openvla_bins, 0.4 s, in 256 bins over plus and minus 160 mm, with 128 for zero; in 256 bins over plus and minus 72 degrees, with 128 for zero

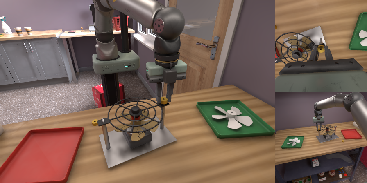R 86 22 485, 3 86 50, 98 -12 14, 23. Base. Camera 1258, -3 -86 -50

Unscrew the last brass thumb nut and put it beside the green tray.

128 125 126 128 126 127 0 128 128 128
